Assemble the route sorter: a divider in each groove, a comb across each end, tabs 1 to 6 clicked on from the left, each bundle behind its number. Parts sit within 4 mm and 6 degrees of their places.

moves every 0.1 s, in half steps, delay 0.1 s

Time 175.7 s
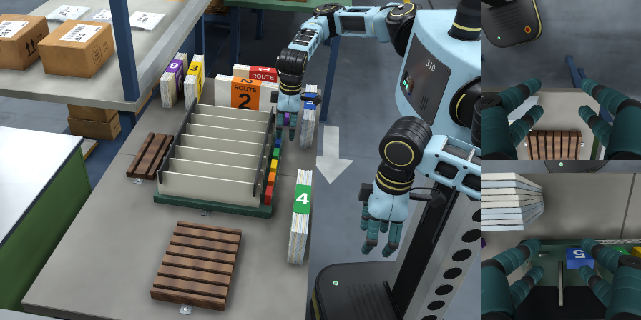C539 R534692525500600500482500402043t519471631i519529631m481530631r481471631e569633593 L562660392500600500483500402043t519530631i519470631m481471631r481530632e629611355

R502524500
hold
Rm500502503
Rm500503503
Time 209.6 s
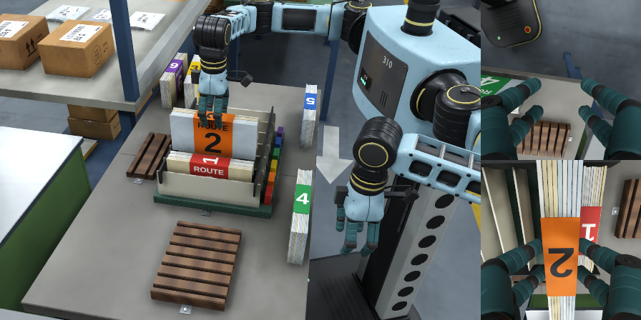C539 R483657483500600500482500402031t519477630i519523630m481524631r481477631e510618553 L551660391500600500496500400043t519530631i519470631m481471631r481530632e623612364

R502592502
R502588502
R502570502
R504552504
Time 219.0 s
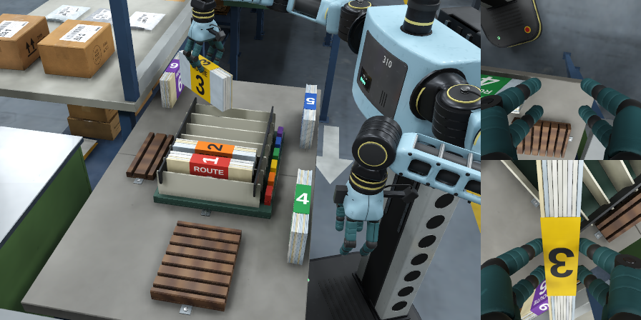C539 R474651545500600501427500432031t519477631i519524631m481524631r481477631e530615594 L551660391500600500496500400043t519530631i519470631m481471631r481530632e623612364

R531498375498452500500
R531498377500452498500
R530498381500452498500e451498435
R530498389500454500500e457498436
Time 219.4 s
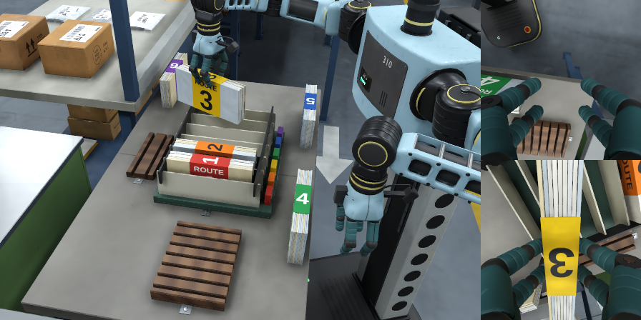C539 R479651524500600501449501414031t519477631i519524631m481524631r481477631e521616584 L551660391500600500496500400043t519530631i519470631m481471631r481530632e623612364

R527500397498454500500e461498438
R525500409498454500500e471498438
R522500419498456500500e473500444
R520506423498468500500e475502445
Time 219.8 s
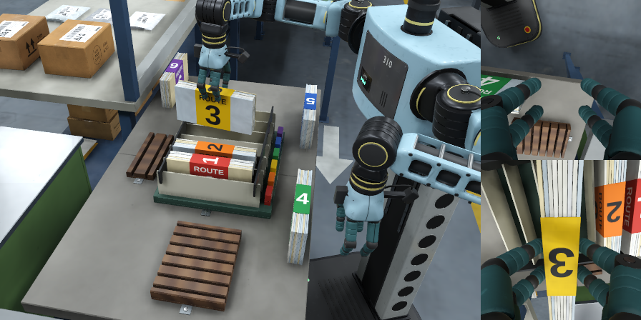C539 R483651507500600501474501404031t519477631i519524631m481524631r481477631e516615573 L551660391500600500496500400043t519530631i519470631m481471631r481530632e623612364

R520510427498482500500e479502447
R515508449
hold
hold
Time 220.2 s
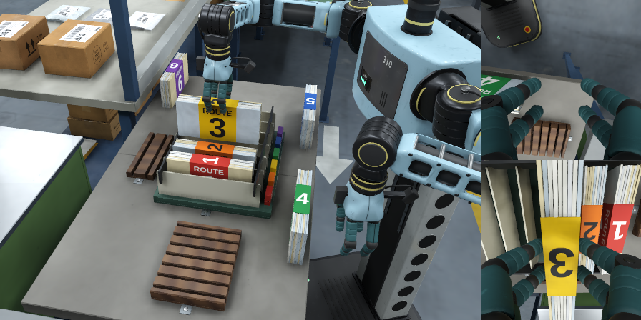C539 R485653497500600500481500402031t519477631i519524631m481524631r481477631e513616566 L551660391500600500496500400043t519530631i519470631m481471631r481530632e623612364

hold
hold
R502498502
hold
hold
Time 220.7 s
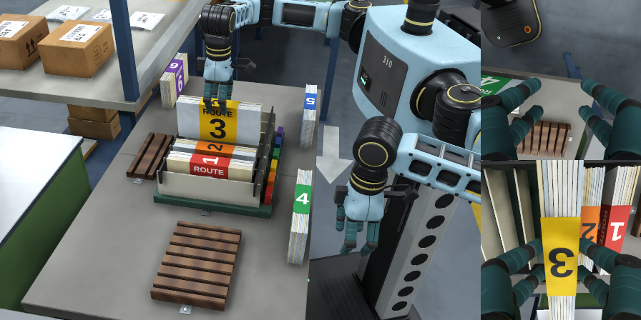C539 R485653497500600500481500402031t519477631i519524631m481524631r481477631e513616566 L551660391500600500496500400043t519530631i519470631m481471631r481530632e623612364

R502498504
hold
hold
hold
hold
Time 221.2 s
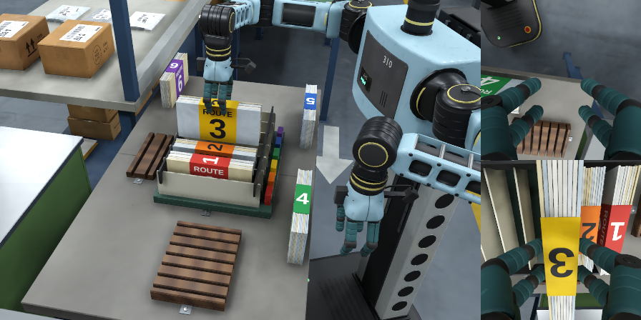C539 R485653497500600500481500402031t519477631i519524631m481524631r481477631e513616566 L551660391500600500496500400043t519530631i519470631m481471631r481530632e623612364

R504514502
R504534504
R504564504
R502584504
R502594504
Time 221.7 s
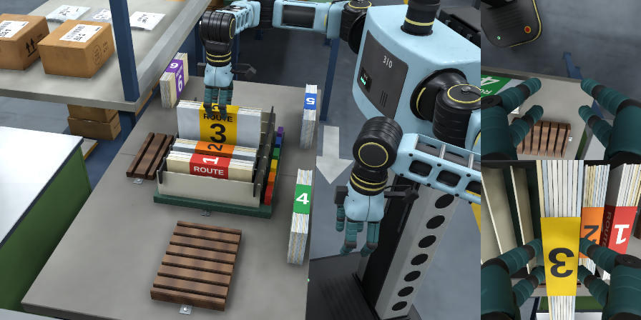C539 R485661497500600500481500402031t519477631i519524631m481524631r481477631e514620568 L551660391500600500496500400043t519530631i519470631m481471631r481530632e623612364

R502588502
R504572502500498502500
R504552502
R504534502
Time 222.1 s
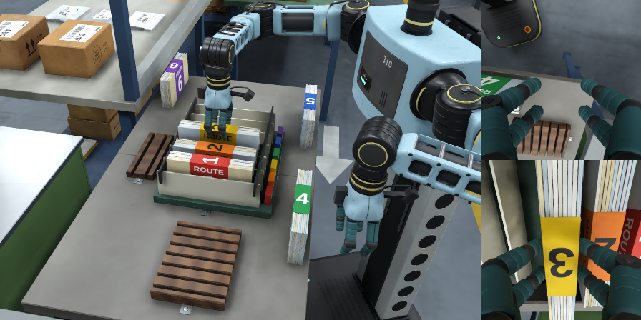C539 R485675497500600500482500402031t519477631i519524631m481524631r481477631e515626568 L551660391500600500496500400043t519530631i519470631m481471631r481530632e623612364

R502520502
hold
hold
hold
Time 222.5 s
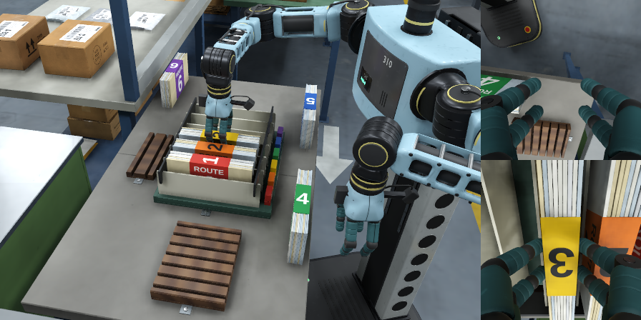C539 R485679498499600500482500402031t519477631i519524631m481524631r481477631e515627568 L551660391500600500496500400043t519530631i519470631m481471631r481530632e623612364

R502500502t500504499i500494498m500493498r500507498
Rt500499500i500499500m500499500r500499500
Rt500498500i500502500m500502500r500498500
Rt500497500i500504500m500504500r500497500
hold
Rt500498500
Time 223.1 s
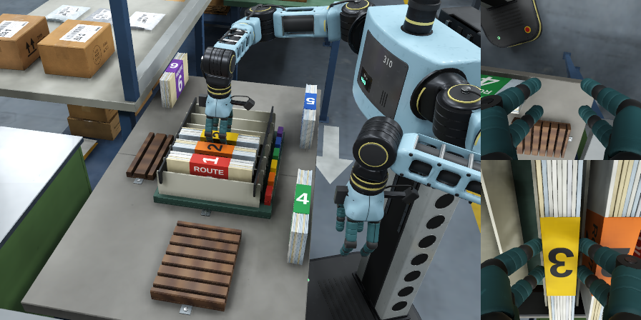C539 R485679498499600500482500402037t519473631i519527631m481526631r481474631e515627568 L551660391500600500496500400043t519530631i519470631m481471631r481530632e623612364

Rt500499500r500499500
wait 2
R502500502i500502500m500502500
R502488504e498490500
R502466504e496482498
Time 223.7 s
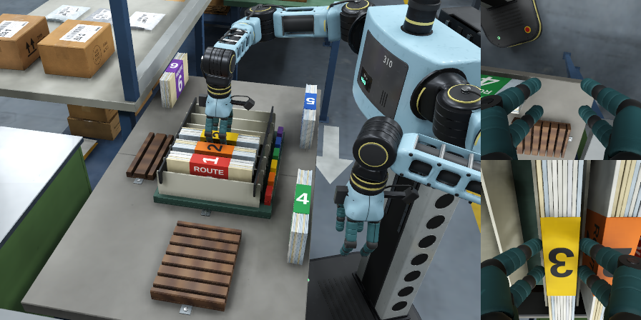C539 R485679498499600500482500402040t519473631i519528631m481528631r481473631e515627569 L551660391500600500496500400043t519530631i519470631m481471631r481530632e623612364

R513454491500502500500t500496500i500504500m500505500r500495500e494478494
R532458470500506500500m500504500e489484475
R549474450500522500500t500496500e488494465
R559486439500548500500m500501500e486502453
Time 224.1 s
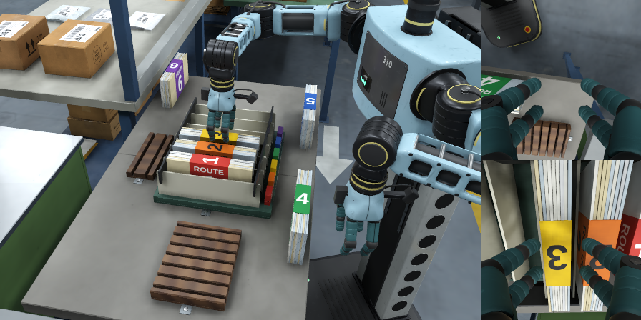C539 R489672494499600500478500402046t519469631i519531631m481532631r481469631e513624566 L551660391500600500496500400043t519530631i519470631m481471631r481530632e623612364

R568492429500570500500e487506447
R576496422500580500500e487508437
R585498412498584500500e488508423
R591498405498586500500e491506413
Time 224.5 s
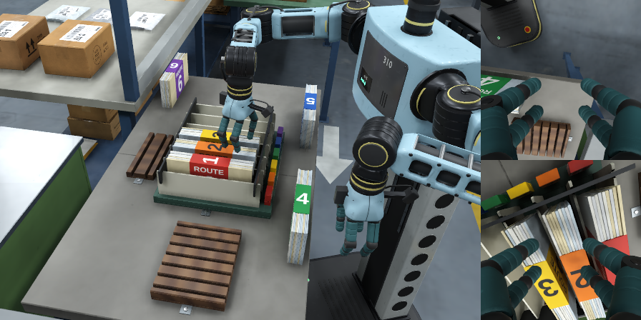C539 R501671480499600501439500421048t519468631i519532631m481532631r481468631e511625555 L551660391500600500496500400043t519530631i519470631m481471631r481530632e623612364

R595498401498586500500
R595498399498586500500
R595502401498586500500
R591502407498586500500
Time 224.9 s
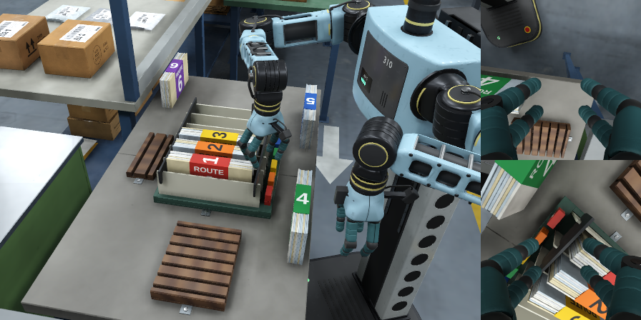C539 R517671463499600501408500461048t519468631i519532631m481532631r481468631e511626538 L551660391500600500496500400043t519530631i519470631m481471631r481530632e623612364

R583504414498588500500
R574506426498588500500
R566514433498572500500
R561524439498544500500
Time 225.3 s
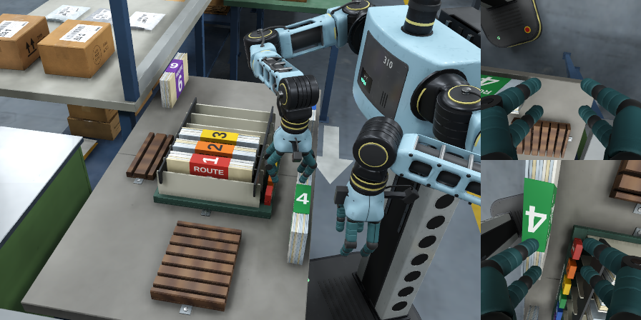C539 R530673449500600502400500510048t519468631i519532631m481532631r481468631e515628522 L551660391500600500496500400043t519530631i519470631m481471631r481530632e622612364

R549526452
R529518474
R513508491
hold
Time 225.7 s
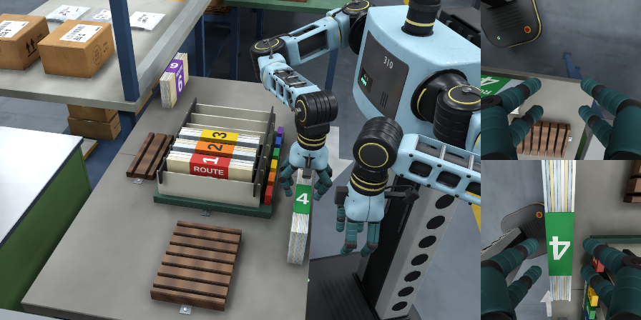C539 R536676442500600501402500518048t519468631i519532631m481532631r481468631e518630516 L551660391500600500496500400043t519530631i519470631m481471631r481530632e622612364

hold
hold
R502514504498500502500
R502528506
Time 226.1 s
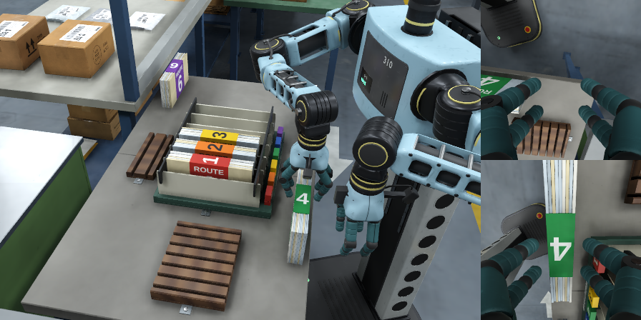C539 R536677442500600501402500518048t519468631i519532631m481532631r481468631e518631516 L551660391500600500496500400043t519530631i519470631m481471631r481530632e622612364

R502544506e500514508
R502548504498500500500
R502536504
R502518502
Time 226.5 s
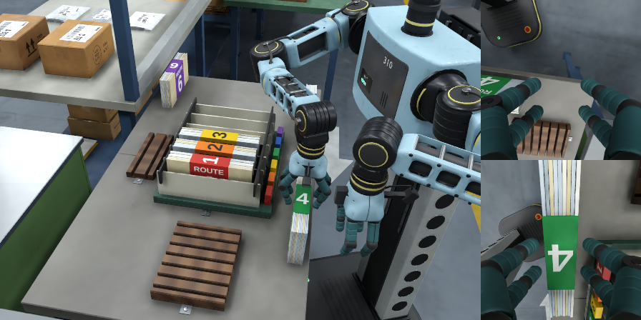C539 R537684443500600500402500518048t519468631i519532631m481532631r481468631e518633517 L551660391500600500496500400043t519530631i519470631m481471631r481530632e622613364

hold
Rt500505500i500495500m500495500r500505500
hold
hold
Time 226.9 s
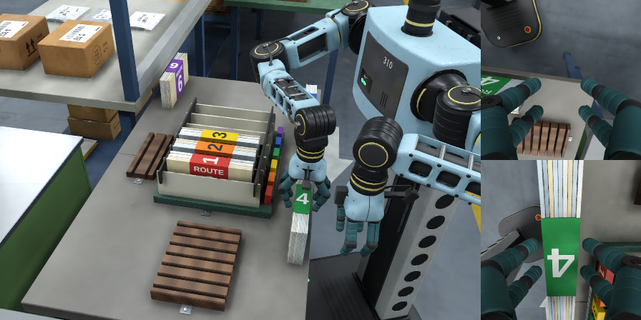C539 R537685443500600500402500518042t519471631i519529631m481529631r481471631e518633517 L551660391500600500496500400043t519530631i519470631m481471631r481530632e622613364

Rt500505500i500496500m500495500r500505500
Rt500505500i500495500m500495500r500505500
hold
Rt500504499i500493499m500493499r500507499
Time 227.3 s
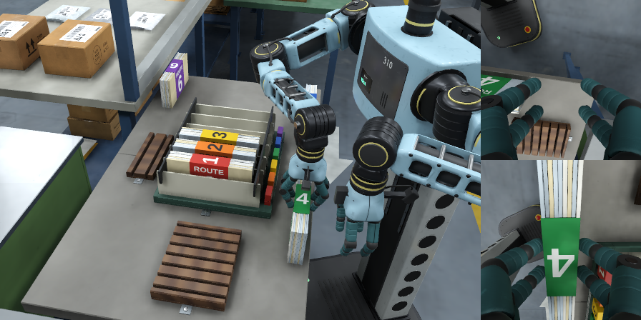C539 R537685443500600500402500518033t519476631i519525631m481525631r481476631e518634517 L551660391500600500496500400043t519530631i519470631m481471631r481530632e622613364

Rt500511496i500482494m500482494r500518494
Rt500517494i500473490m500473489r500527489
Rt500515495i500477492m500476491r500523491
Rt500512496i500480493m500479493r500520493
R502492502i500482493m500481493r500519493
R500480502t500511497i500483494m500482494r500518494
R500448502t500510497r500517494
R502416504m500483494
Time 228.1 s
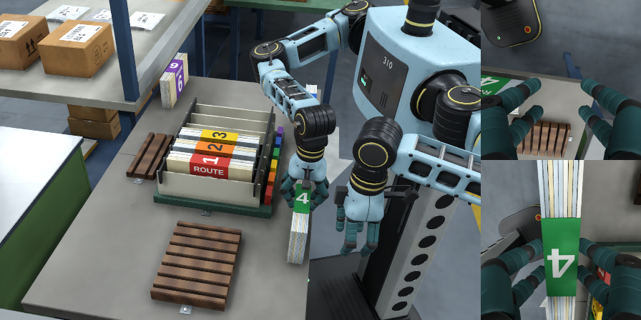C539 R536683443500600500402500518031t519477630i519524631m481524631r481477631e518632517 L551660391500600500496500400043t519530631i519470631m481471631r481530632e622613364

R502384504e490434493
R502368506e490412491
R495366514e490394501 Le498500500
R489374523500498500500e491392514
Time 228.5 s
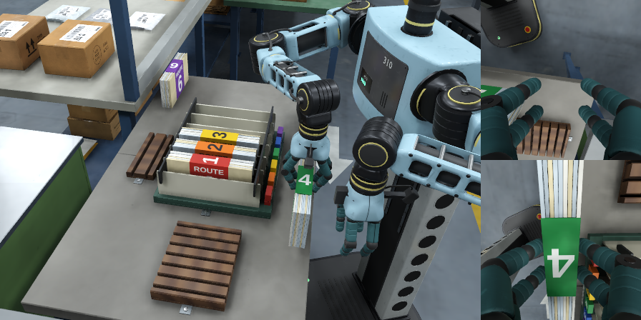C539 R536664443500600499402500518031t519477630i519524631m481524631r481477631e516620517 L551660391500600500496500400043t519530631i519470631m481471631r481530632e622613364

R480398535500486500500e490410530 Le500494500
R474426545500472500500e488442541
R467452554502460500500e485466551
R459472562502454500500e485470561
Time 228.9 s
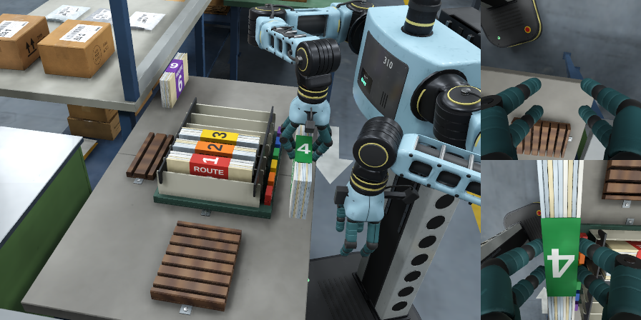C539 R533648448499600499400499508031t519477630i519524631m481524631r481477631e514608523 L551660391500600500496500400043t519530631i519470631m481471631r481530632e622612364

R454486570502452500500e484478571
R452494574502450500500
R450496575502450500500
R450498577502452500500
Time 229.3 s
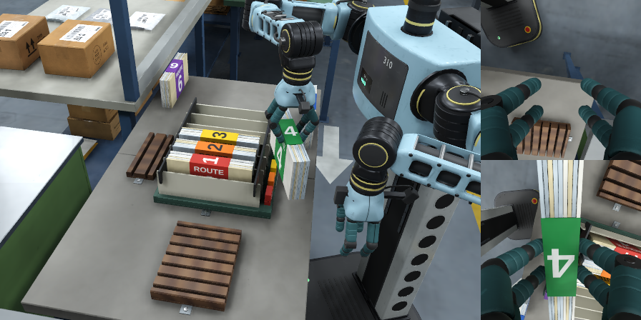C539 R525646460499600499402499480031t519477630i519524631m481524631r481477631e511606536 L551660391500600500496500400043t519530631i519470631m481471631r481530632e623612364

R450498577502452500500
R450498577500452500500
R450498577500452500500e504492578
R450498577502452500500e508484579
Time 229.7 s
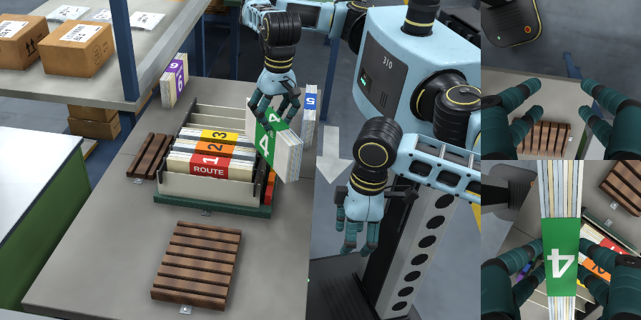C539 R516646472499600499412499453031t519477630i519524631m481524631r481477631e510608549 L551660391500600500496500400043t519530631i519470631m481471631r481530632e623612364

R450498577502452500500
R450496575502452500500
R450500575502452500500
R450498575502452500500
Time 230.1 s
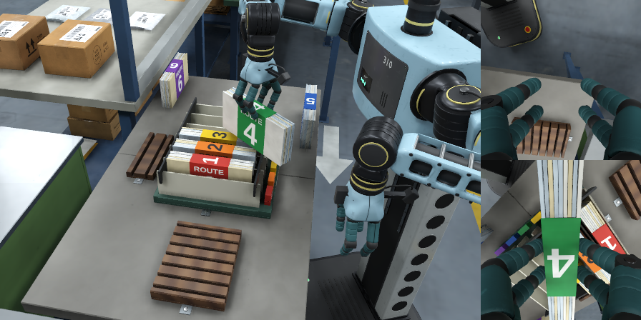C539 R507646485500600499429499430031t519477630i519524631m481524631r481477631e512607562 L551660391500600500496500400043t519530631i519470631m481471631r481530632e623612364

R450498577500452500500
R452498578500452500500
R454498574500452502500
R454500570502452502500
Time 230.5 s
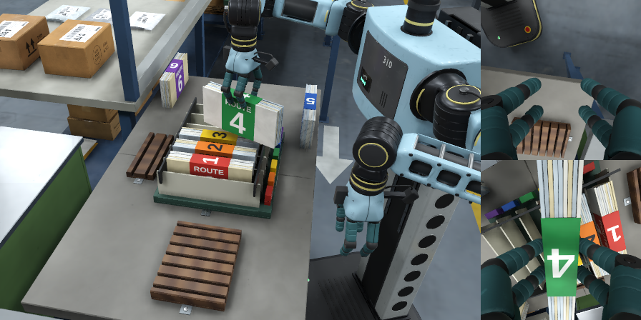C539 R498646498500600499452499412031t519477630i519524631m481524631r481477631e515610572 L551660391500600500496500400043t519530631i519470631m481471631r481530632e623612364

R459502562502452502500
R465510554502456500500
R472526545502470500500e515508529
R478542537500484500500
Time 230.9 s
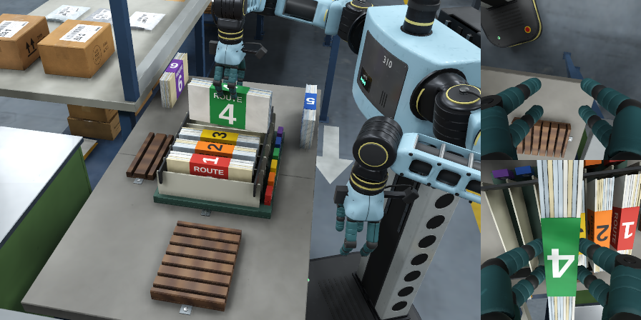C539 R491648508500600499477499403031t519477630i519524631m481524631r481477631e518612578 L551660391500600500496500400043t519530631i519470631m481471631r481530632e623612364

R487536525
hold
hold
hold
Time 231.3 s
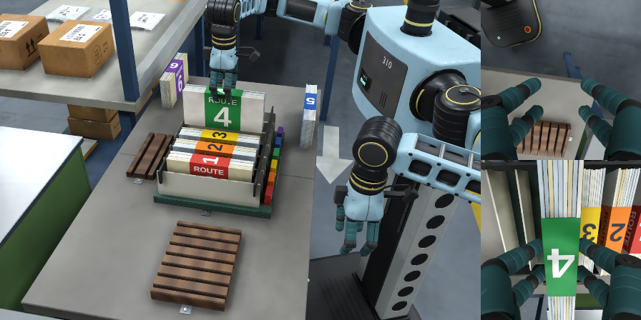C539 R488653512500600499482499402031t519477630i519524631m481524631r481477631e520613581 L551660391500600500496500400043t519530631i519470631m481471631r481530632e623612364

hold
R502514498502500500500
R500534498
R500564498
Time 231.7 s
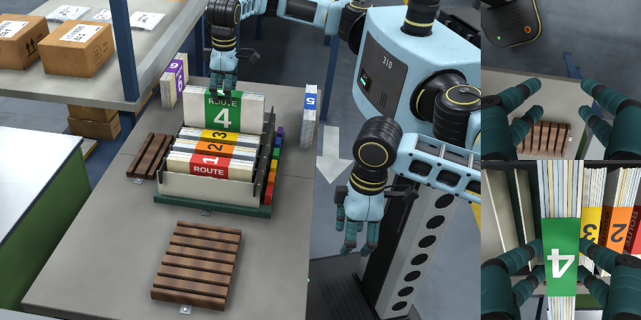C539 R488656511500600500482500402031t519477630i519524631m481524631r481477631e519614580 L551660391500600500496500400043t519530631i519470631m481471631r481530632e623612364

R500584500
R502592502
R504588502
R504572502
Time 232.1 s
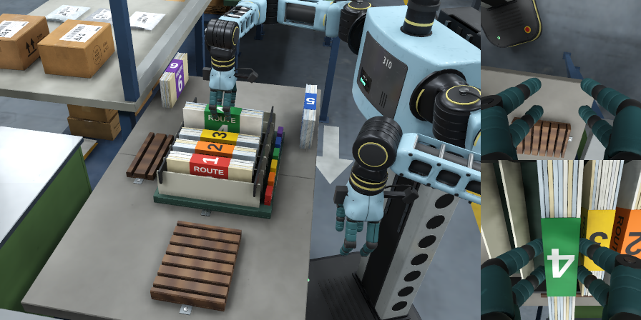C539 R488671511501600500482500402031t519477630i519524631m481524631r481477631e520620581 L551660391500600500496500400043t519530631i519470631m481471631r481530632e623612364

R504554502
R502534502
R502520502
hold
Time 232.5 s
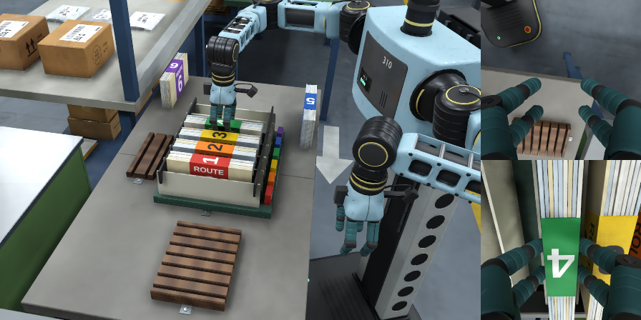C539 R488679511500600500482500402031t519477630i519524631m481524631r481477631e520623581 L551660391500600500496500400043t519530631i519470631m481471631r481530632e623612364

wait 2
R502502500t500505499i500491498m500491498r500509498
Rt500501500i500501500m500501500r500501500
Rt500498500i500502500m500502500r500498500
Rt500497500i500503500m500503500r500497500
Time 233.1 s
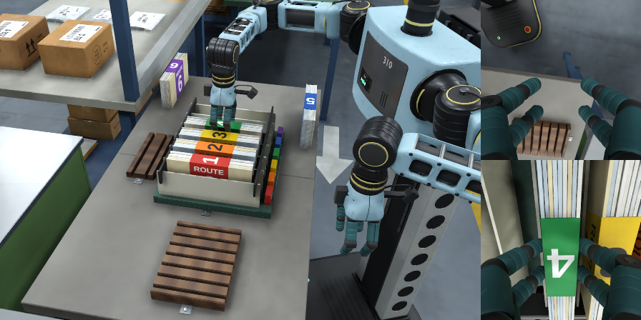C539 R488679511500600500482500402033t519476631i519525631m481525631r481476631e520623581 L551660391500600500496500400043t519530631i519470631m481471631r481530632e623612364

hold
hold
R502500502i500502500
Rm500502500
R502490504i500502500
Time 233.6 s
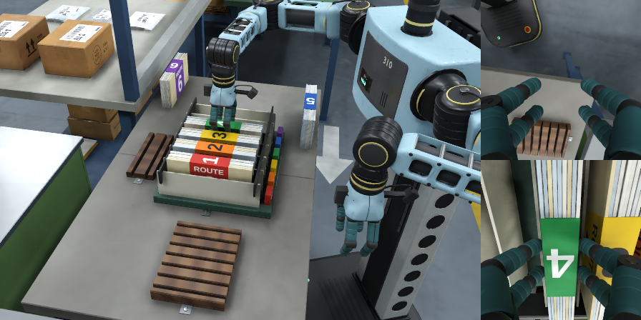C539 R488679511500600500482500402037t519473630i519526630m481526631r481473631e520623581 L551660391500600500496500400043t519530631i519470631m481471631r481530632e623612364

R502470502i500502500e498480500
R502452502i500501500e498478500
R504440502r500499500e498476500
R504450502t500499500e498484498
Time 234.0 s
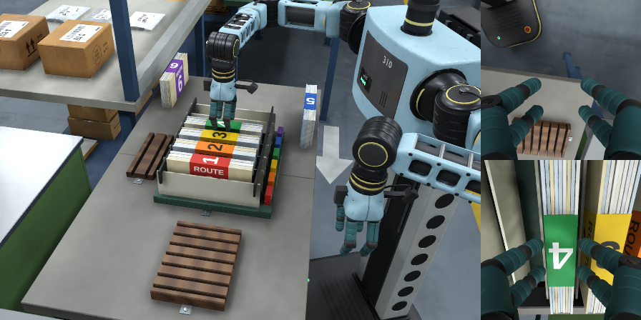C539 R488673512500600500482500402038t519473630i519528630m481528631r481473631e520620581 L551660391500600500496500400043t519530631i519470631m481471631r481530632e623612364

R502468502e498490498
Rr500499500e498494498
hold
R502498500
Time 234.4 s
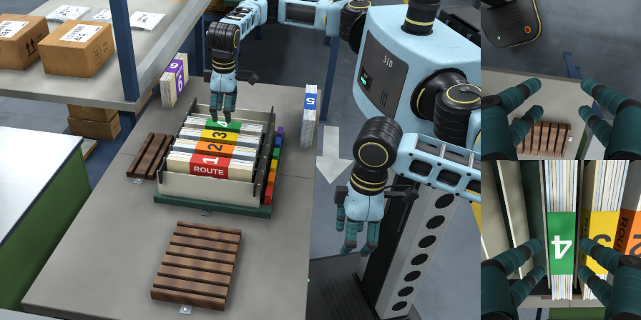C539 R488669512500600500482500402039t519472630i519528630m481528631r481472631e520619581 L551660391500600500496500400043t519530631i519470631m481471631r481530632e623612364

hold
hold
B492498500
B479495499
B464492499
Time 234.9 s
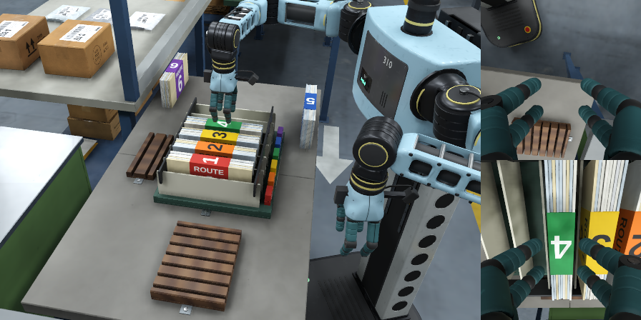C539 R489669512501600500482501402039t519472630i519528630m481528631r481472631e524619583 L552661392500600500496500400043t519530631i519470631m481471631r481530632e627612366

B453489499
B446487499
B444487498
B447488498
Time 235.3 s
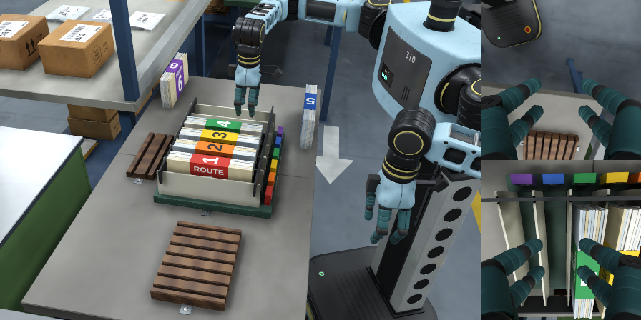C539 R510668523500600500481500402039t519472630i519528630m481528631r481472631e545619593 L573660402500600500496500400043t519530631i519470631m481471631r481530632e647612376

B454489499
B464492499
B478495499
hold
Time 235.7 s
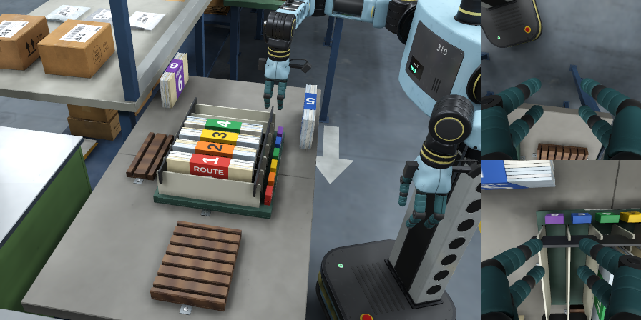C539 R527668531500600500481500402039t519472630i519528630m481528631r481472631e560619600 L590660410500600500495500400043t519530631i519470631m481471631r481530632e660612382

hold
hold
hold
hold
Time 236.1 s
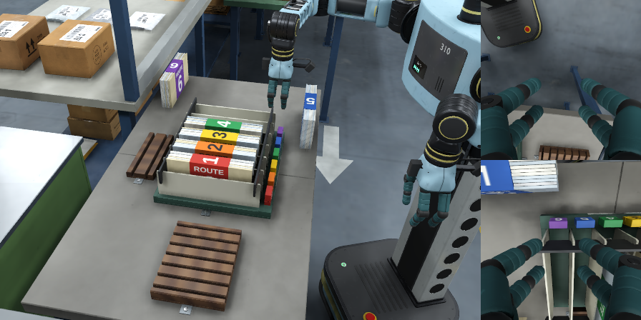C539 R526669531501600500481500402039t519472630i519528630m481528631r481472631e560619600 L589660410500600500495500400043t519530631i519470631m481471631r481530632e660612383

hold
hold
hold
R515500515500474500500t500497500i500503500m500503500r500497500
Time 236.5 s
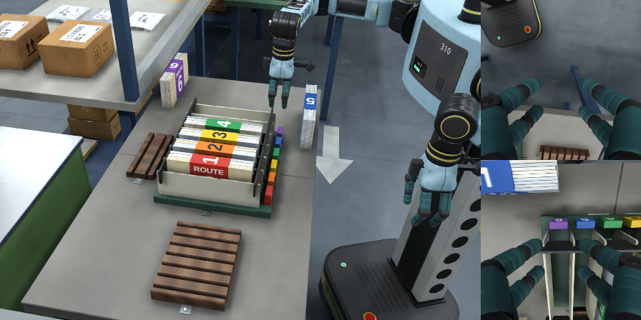C539 R528668531500600500481500402039t519472630i519528630m481528631r481472631e560619600 L590660410500600500495500400043t519530631i519470631m481471631r481530632e661612383

R533500528500448500500t500496500i500504500m500504500r500496500
R548498541500428500500
R552498543500422500500
R550498543500422500500
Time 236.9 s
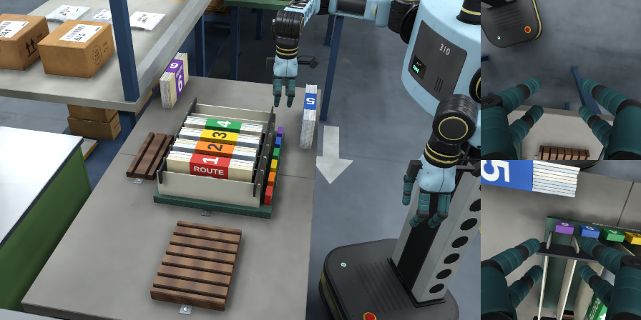C539 R533669536500600500510500401046t519469630i519531630m481531631r481469631e564619607 L590660410500600500495500400043t519530631i519470631m481471631r481530632e661612383

R548500541500422500500t500499501i500501501
R548500541500422498500
R548500541500420498500
R546502538502420498500
